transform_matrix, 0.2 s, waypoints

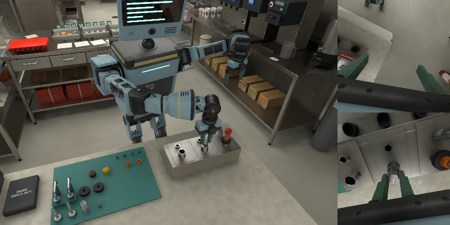R 548 22 167, 0 0 -100, 23 97 0, 24. L 342 383 296, 0 0 -100, 0 100 0, 110. Base. Camera 1089 -547 906, -67 44 -60, 54 84 2
right matrix: -0.974 0.225 0.000 0.548 0.225 0.974 -0.002 0.022 -0.001 -0.002 -1.000 0.167; gripper: 0.024
left matrix: -1.000 -0.002 -0.003 0.342 -0.002 1.000 -0.001 0.383 0.003 -0.001 -1.000 0.296; gripper: 0.110
base: 0.000 0.000 0.000

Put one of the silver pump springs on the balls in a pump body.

right matrix: -0.974 0.224 0.001 0.548 0.224 0.974 -0.001 0.022 -0.001 -0.001 -1.000 0.154; gripper: 0.000
left matrix: -1.000 -0.002 -0.002 0.342 -0.002 1.000 -0.001 0.383 0.002 0.000 -1.000 0.296
